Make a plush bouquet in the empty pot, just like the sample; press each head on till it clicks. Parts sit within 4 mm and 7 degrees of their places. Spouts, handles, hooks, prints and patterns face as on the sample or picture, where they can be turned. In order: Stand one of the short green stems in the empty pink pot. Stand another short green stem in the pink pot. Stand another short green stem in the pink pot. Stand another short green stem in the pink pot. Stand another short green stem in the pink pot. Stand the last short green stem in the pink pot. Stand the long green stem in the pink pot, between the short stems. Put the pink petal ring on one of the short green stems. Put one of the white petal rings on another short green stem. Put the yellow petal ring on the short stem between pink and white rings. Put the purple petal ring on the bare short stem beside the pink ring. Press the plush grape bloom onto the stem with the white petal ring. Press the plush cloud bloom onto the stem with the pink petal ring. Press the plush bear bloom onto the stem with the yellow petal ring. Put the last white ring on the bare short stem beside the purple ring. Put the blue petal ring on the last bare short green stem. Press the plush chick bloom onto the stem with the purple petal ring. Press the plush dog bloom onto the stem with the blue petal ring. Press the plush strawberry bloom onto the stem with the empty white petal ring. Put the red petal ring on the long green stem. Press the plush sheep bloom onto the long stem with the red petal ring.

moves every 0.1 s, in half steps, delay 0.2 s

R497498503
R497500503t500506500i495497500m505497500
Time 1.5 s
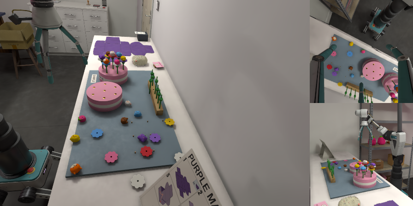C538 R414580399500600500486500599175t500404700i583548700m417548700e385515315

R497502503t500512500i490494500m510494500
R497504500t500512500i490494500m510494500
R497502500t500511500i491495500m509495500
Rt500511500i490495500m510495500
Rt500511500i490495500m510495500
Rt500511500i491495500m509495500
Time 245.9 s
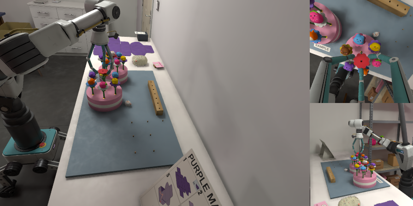C538 R439610453500600500505500400050t500469700i527516699m473516699e404556373

R497530503
R499520502
hold
hold
Ri497499500
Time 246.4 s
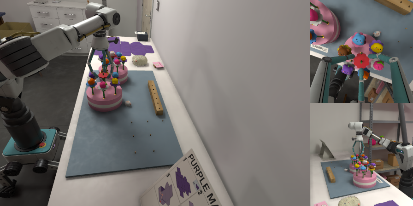C538 R439615453500600500505500400050t500469700i527516699m473516699e405558372

hold
hold
Rt500497500i501501500m499501500
Rt500493500i504503500m496503500
Rt500493500i505503500m495503500
Rt500497500
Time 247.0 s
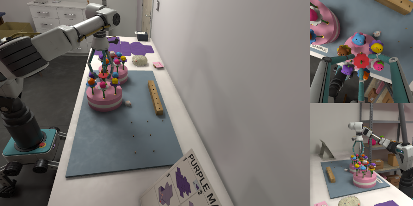C538 R439615453500600500505500400051t500467700i527516700m472516699e405558371

hold
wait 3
R499494502
R504480501
R517464498
R550456492498498499500
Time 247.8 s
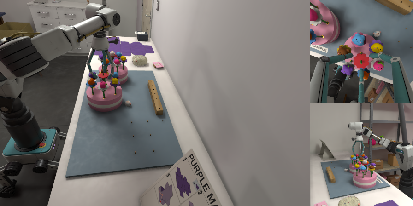C538 R439615453500600500505500400061t500463700i532519700m468519699e405558372

R585460487498494499500
R612466483500490500500e520504542
R620478482500488500500e525508551
R615500482500486500500e525516546
R604530484498484499500
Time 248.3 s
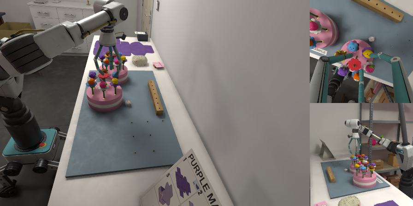C538 R456607450499600500510500400061t500463700i532519700m468519699e407557378

R577570488498484499500
R548598492500484497500
R521616496500484497500
R506624499500486497500
R499624502498488499500
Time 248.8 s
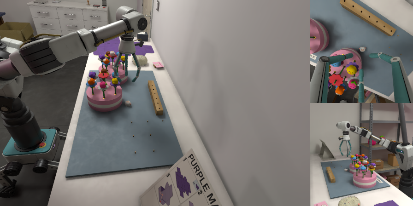C538 R471619447499600500520500402061t500463700i532519700m468519699e413565382

R496620502500492500500e514552480
R496600502
R497576500501498498500
R497544503
hold
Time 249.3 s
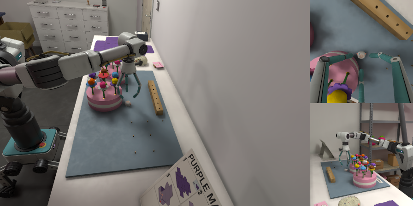C538 R472645447500600500526500404061t500463700i532519700m468519699e415575378

hold
R497498500
R497498500
hold
hold
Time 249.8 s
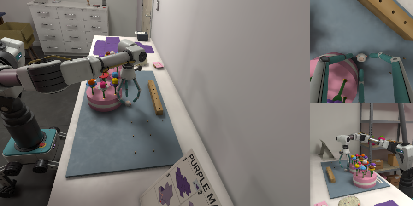C538 R472648447500600500527500404061t500463700i532519700m468519699e415576377

hold
R497506500
R497516500500502500500
R497528500
R499532502
R499528502
R497520500
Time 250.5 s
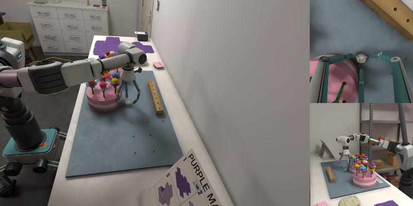C538 R472652447500600500526500403061t500463700i532519700m468519699e416578377

R497510500
hold
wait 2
Rt500506500i495497500m505497500
Rt500511500i490494500m509494500
Rt500512500i489494500m510494500
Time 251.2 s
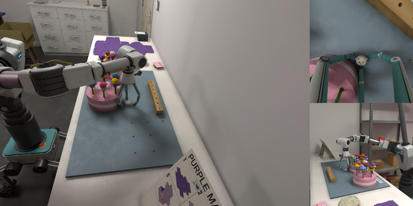C538 R472655447500600500526500403061t500463700i532519700m468519699e416579377

Rt500512500i489494500m510494500
Rt500511500i491494500m510494500
Rt500504499i495497498m505497499
Rt500509496i487492495m513493495
Rt500515494i480489491m520488491
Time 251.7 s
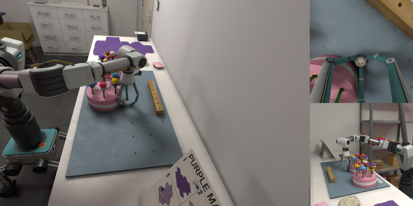C538 R472655447500600500526500403033t500478700i519511701m479512700e416579377

Ri482490493m520487492
Rt500509497i490496497m513490495
Rm513489495
hold
R499486502t500509498m513489495
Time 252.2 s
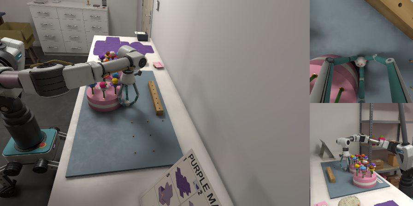C538 R472655447500600500526500403029t500479698i516509698m481513699e416579377

R499464502
R500432503
R502400501
R503380500i490497497m512489495
R504368501e492446529
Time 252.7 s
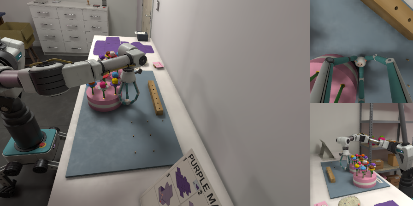C538 R472648447500600500526500403029t500478699i516509698m480512699e415576377

R504366501499506502500
R506366502499516502500
R499366502500528500500i491497498m514488495
R487368503500538500500
R464380507498544499500
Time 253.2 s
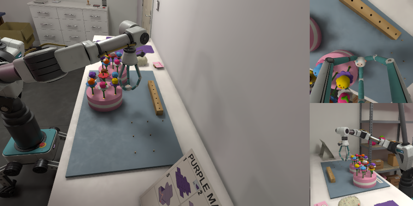C538 R474622447500600500521500402029t500479699i515510698m479511699e413565384

R433400513498550499500
R404430517498550499500e468456476
R383458521500550500500e466464459
R373484520500544500500
R371502522500538503500t499511497i492495497m516488494
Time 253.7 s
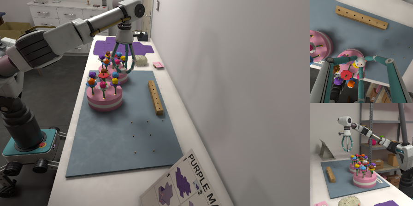C538 R461600449501600500485500401029t500478699i515510698m479511699e407554382

R386518520500528503500t499512496i489494496m518487493
R412528516t499514496i487493496m520486492
R446530510i486493495m521485491
R472520506t499509498i494497498m515488494
hold
